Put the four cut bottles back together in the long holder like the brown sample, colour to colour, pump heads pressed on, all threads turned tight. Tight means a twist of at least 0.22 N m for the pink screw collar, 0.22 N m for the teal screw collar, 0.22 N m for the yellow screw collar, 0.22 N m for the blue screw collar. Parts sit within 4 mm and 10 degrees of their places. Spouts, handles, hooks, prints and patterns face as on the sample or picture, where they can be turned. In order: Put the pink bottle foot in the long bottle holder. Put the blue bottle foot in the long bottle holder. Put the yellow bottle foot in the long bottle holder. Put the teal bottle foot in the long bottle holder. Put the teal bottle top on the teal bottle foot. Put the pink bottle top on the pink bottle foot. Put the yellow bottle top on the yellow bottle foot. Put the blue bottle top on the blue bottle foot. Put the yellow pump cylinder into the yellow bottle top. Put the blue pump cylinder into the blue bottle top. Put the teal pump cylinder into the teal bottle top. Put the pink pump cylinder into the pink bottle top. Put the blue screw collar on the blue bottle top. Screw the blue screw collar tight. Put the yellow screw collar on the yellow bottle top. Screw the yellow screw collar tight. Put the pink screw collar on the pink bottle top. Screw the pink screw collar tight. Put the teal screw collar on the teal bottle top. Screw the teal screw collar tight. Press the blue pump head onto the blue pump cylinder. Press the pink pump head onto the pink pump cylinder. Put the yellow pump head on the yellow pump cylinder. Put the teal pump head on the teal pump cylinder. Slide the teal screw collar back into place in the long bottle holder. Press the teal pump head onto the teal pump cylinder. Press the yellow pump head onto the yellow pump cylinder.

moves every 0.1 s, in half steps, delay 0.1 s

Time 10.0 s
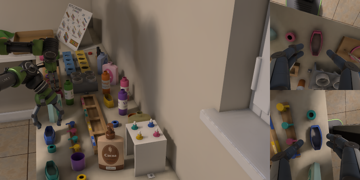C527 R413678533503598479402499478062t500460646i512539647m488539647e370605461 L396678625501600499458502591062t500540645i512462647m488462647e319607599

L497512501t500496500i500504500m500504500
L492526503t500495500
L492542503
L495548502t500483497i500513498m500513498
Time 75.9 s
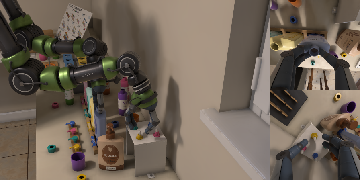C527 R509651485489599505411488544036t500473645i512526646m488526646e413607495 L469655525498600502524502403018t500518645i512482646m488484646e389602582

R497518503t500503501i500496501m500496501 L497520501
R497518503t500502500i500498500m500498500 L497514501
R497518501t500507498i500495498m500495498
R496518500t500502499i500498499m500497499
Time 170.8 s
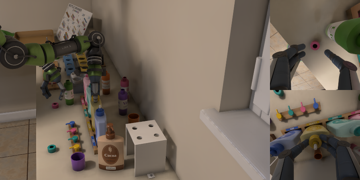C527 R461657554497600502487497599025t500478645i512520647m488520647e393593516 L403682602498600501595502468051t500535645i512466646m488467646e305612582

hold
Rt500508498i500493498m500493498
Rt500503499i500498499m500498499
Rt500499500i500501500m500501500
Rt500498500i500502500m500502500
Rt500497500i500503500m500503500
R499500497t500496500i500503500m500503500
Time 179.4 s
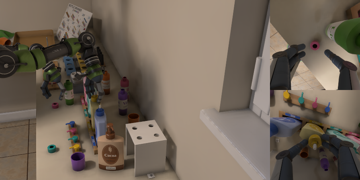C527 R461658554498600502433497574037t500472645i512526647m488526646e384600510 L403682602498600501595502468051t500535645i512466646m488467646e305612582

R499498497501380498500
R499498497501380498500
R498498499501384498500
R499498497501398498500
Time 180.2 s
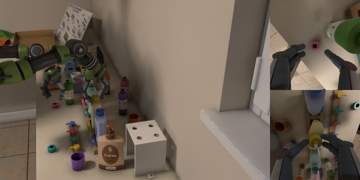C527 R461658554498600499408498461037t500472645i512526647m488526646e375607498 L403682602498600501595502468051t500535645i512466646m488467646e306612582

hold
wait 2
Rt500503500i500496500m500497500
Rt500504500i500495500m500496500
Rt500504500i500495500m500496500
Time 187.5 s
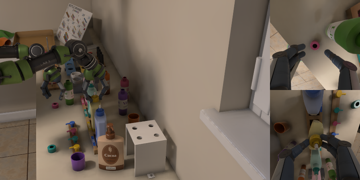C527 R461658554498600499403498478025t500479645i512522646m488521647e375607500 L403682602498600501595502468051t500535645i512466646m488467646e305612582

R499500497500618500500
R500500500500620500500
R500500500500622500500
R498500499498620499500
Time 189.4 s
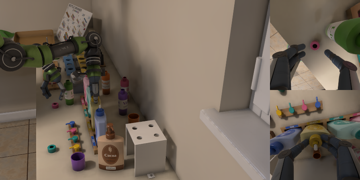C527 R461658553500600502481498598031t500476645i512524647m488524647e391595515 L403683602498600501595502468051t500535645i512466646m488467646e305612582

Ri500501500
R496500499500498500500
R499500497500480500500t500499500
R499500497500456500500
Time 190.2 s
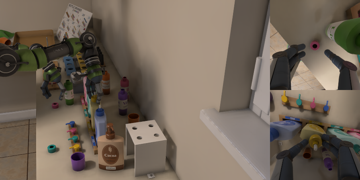C527 R461658553498600502440498580037t500473645i512526647m488526647e386599512 L403683602498600501595502468051t500535645i512466646m488467646e305612582

R501498498501382498500
R498498499501380498500
R498500499501380498500
R498500499501382498500
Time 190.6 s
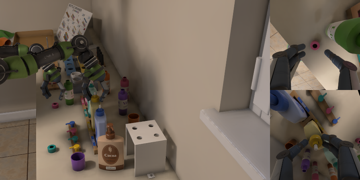C527 R461658554497600500401497514037t500473645i512526647m488526647e377605503 L403682602498600501595502468051t500535645i512466646m488467646e305612582

R501498498501396498500
R500498500501416498500
R500498500501448498500
R498498499500474500500
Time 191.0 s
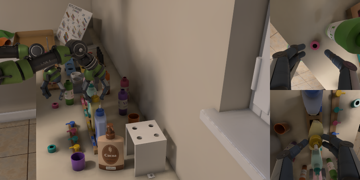C527 R461658554498600499406498465037t500473645i512526647m488526647e375607499 L403682602498600501595502468051t500535645i512466646m488467646e306612582

hold
hold
hold
Rt500503500i500497500m500496500
Rt500505500i500495500m500494500
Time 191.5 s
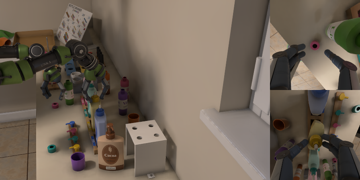C527 R461658554498600499409498458036t500473645i512526647m488526647e375607498 L403682602498600501595502468051t500535645i512466646m488467646e306612582

Rt500505500i500495500
Rt500505500i500495500m500494500
Rt500500499i500495500m500499500
Rt500505498i500496499m500495498
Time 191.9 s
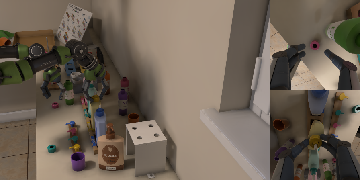C527 R461658554498600499409498458028t500477646i512521647m488522647e375607498 L403682602498600501595502468051t500535645i512466646m488467646e305612582

Rt500518493i500487495m500486495
Rt500530486i500479491m500477491
Rt500532483i500476489m500474489
Rt500531484
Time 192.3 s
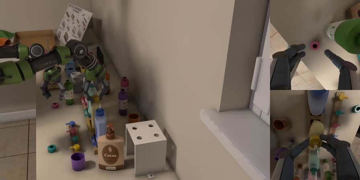C527 R461658554498600499409498458024t500479644i512520646m488520646e375607498 L403683602498600501595502468051t500535645i512466646m488467646e306612582

Rt500530485i500475489
hold
R499500497503502499500
R499500497501518498500
R499500497500538500500
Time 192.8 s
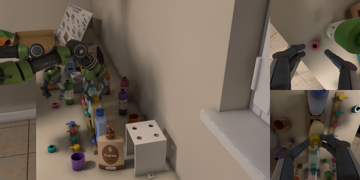C527 R461658554498600499409498459023t500480644i512520646m488521646e375607498 L403682602498600501595502468051t500535645i512466646m488467646e306612582

R498502499500566500500
R499502497500586500500
R499502497501600498500
R499502497499606497500
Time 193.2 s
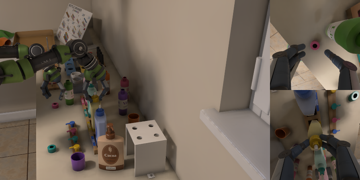C527 R461658553497600500400497496023t500480644i512520646m488521646e376606501 L403682602498600501595502468051t500535645i512466646m488467646e306612582

R499502497499608497500
R499502497498608499500
R499502497500608500500
R497502497500606500500
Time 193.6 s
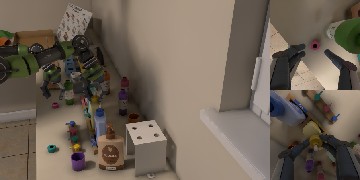C527 R461658553498600501413498549023t500480644i512520646m488521646e380603506 L403682602498600501595502468051t500535645i512466646m488467646e306612582

R497502497498594499500
R497500497498576499500
R499500497497548501500
hold
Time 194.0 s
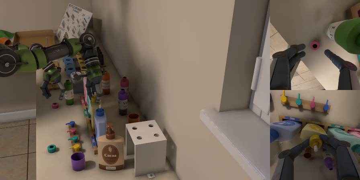C527 R461659553500600502457498590023t500480644i512520646m488520646e388597513 L403683602498600501595502468051t500535645i512466646m488467646e306612582

R497500497499508502500
R497500497500502500500
hold
hold
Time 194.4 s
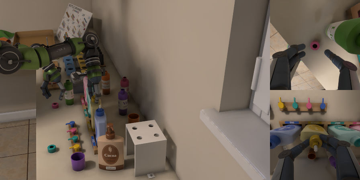C527 R461659553499600502463498593023t500480644i512520646m488520646e388597513 L403682602498600501595502468051t500535645i512466646m488467646e305612582

R498498499500510500500t500529486m500473488
R498496499500522500500
R498496499500530500500
R499496497498530499500
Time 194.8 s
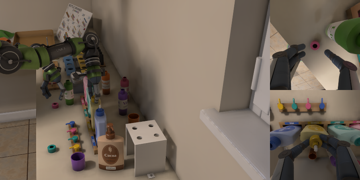C527 R461658553499600502470497595023t500480644i512520646m488520646e390596514 L403683602498600501595502468051t500535645i512466646m488467646e305612582

R499498497498522499500
hold
hold
hold
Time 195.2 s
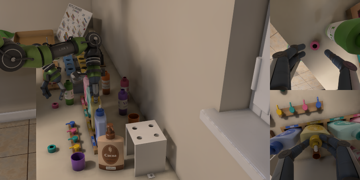C527 R461658553499600502480498598023t500480644i512519646m488521646e391595515 L403683602498600501595502468051t500535645i512466646m488467646e305612582

R499498497500494500500t500527488i500477490m500475490 L498514499t500496500i500504500m500504500
R499498497500486500500t500521492i500482493m500480492 L500528500t500498500i500501500m500501500
R499498497500474500500t500518494i500485494m500483494 L500544500t500494499i500504500m500504500
R498498499500468500500t500515495i500487495m500485495 L500548500t500499500i500500501m500501500
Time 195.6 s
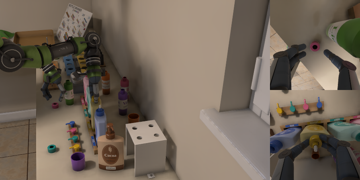C527 R461658553499600502474498597024t500479644i512519646m488521646e390595514 L403685602498600501595502468047t500532645i512468646m488468646e306612583

R498498499500466500500t500514496i500488496m500487496 L498546499t500495500i500504500m500504500
R496498499500470500500t500513497i500489497m500488496 L496536499t500500501i500501500m500501500
Rt500512497i500490497 L496522499t500497500i500503500m500503500
Rt500511497i500491497m500489497 Lt500502500i500500501m500499500
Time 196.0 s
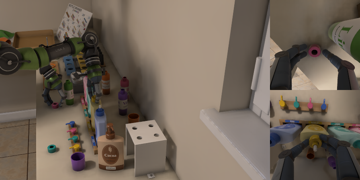C527 R461658553499600502456498590025t500478645i512520646m488520646e387598513 L403693602498600501595502468041t500529645i512471646m488471646e308612583

R499500497501498498500m500490497 Li500499500
Rt500510497 Li500499500
Ri500492497
Rt500508498i500494498m500493498 Lt500496500i500505500m500504500
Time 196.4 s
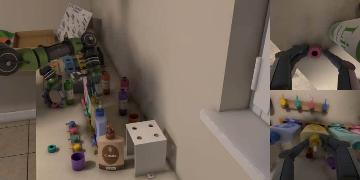C527 R461658553499600502455498589025t500478645i512520646m488521647e387598512 L403694602498600501595502468043t500531645i512470647m488470646e308612583

Rt500503499i500498499m500497499
Rt500499500i500501500m500501500 Lt500495500i500505500m500504500
Rt500498500i500502500m500502500 Lt500496500i500505500m500504500
Rt500497500i500503500m500503500 Lt500496500i500505500m500504500
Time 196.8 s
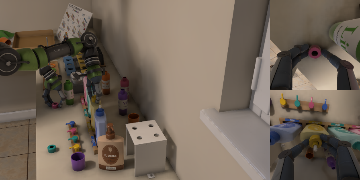C527 R461658553499600502455498589029t500476645i512522646m488522647e387598512 L403694602498600501595502468033t500525645i512476647m488475646e308612583

Rt500496500i500504500m500504500 Lt500496500i500505500m500504500
Rt500489500i500511500m500511500 Lt500496500i500505500m500504500
Lt500499500i500501500m500499500
Lt500496499i500503499m500502500
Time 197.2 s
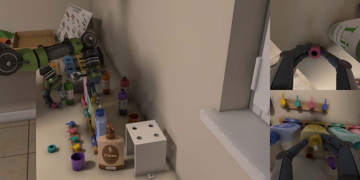C527 R461658553499600502455498589043t500469646i512529646m488530647e387598512 L403694602498600501595502468028t500523646i512480647m488477646e308612583

Lt500492498i500506498m500505499
Lt500490497i500508497m500508498
Lt500491497m500507498
R498496499 Lt500490497i500509498m500508498
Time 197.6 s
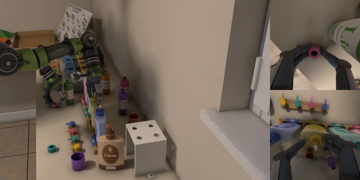C527 R461658553499600502455498589052t500465645i512533646m488534647e387598512 L403694602498600501595502468026t500522645i512480647m488478646e308612583

R498486499
R498472499 Lt500491497
R499450497 Li500509497
R495432496500498500500 L499496497
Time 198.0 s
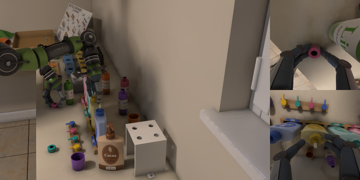C527 R461656553499600502455498589052t500465645i512533646m488534647e387598512 L403694602498600501595502468026t500522645i512480647m488478646e308612583

R488420487500484500500 L499482497
R474426473500470500500 L499464497500498500500
R457454454500458500500 L498436499500496500500
R445488441500454500500 L501412498500492500500
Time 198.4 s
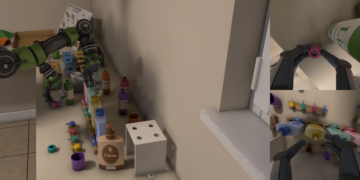C527 R459643551499600502446498584052t500465645i512534646m488534647e385600511 L403690602498600501595502469025t500522645i512480647m488478646e307612583

R439518435499452502500 L506390500500490500500
R439536435500452500500 L515378501500488500500
R440548437500452500500 L530376507500486500500
R443552440500452500500 L543378512500486500500
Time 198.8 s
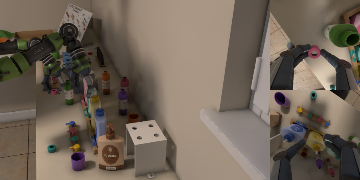C527 R449646540498600502424498565052t500465645i512534646m488534647e372607500 L404672602498600501597502474025t500522645i512480647m488478646e305612582

R449548447500456500500 L564388517500486500500
R457542454500462500500 L578398521500486500500
R465532463500470500500 L593414524500486500500
R472526472500476500500 L603426528501486503500
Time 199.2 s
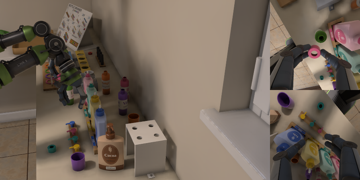C527 R441654531498600501410498544052t500465645i512534646m488534647e359612488 L415653605498600500598502483025t500522645i512480647m488478646e315613585

R477520476500482500500 L610436531501488503500
R478520479500484500500 L613444529500488500500
R478518479500484500500 L607458523501488498500
R478518479501482498500 L595476514501488498500
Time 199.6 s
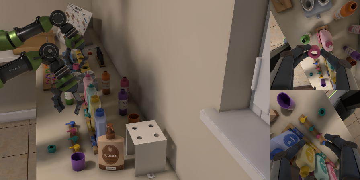C527 R436658527498600501405498532052t500465645i512534646m488534647e351613482 L437642611497600500600503491025t500522645i512480647m488478646e340610592

R479518477500482500500 L562502500
R479520477500482500500 L531524490
R479520477500482500500 L507526488
R478518479501484498500
